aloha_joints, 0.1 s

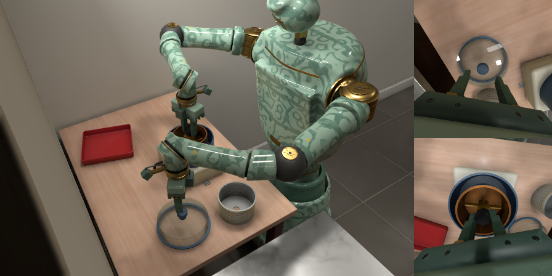R joints 111 35 -98 113 -116 103 26, 457 -126 934, 0 -1 -100, -31 95 0, 31. L joints 94 15 -80 63 118 -114 50, 620 105 892, 0 -1 -100, -56 -83 1, 56. Torso joints 245. Base. Camera 877 724 1695, -38 -66 -65, -85 52 -3
[1.643, 0.266, -1.390, 1.099, 2.053, -1.997, 0.876, 0.51, 1.946, 0.614, -1.706, 1.968, -2.020, 1.798, 0.460, 0.28, 0.245, 0.000, 0.000, 0.000]

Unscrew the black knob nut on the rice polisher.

[1.643, 0.267, -1.390, 1.099, 2.053, -1.997, 0.876, 0.51, 1.984, 0.614, -1.750, 1.966, -1.968, 1.745, -0.021, 0.00, 0.245, 0.000, 0.000, 0.000]
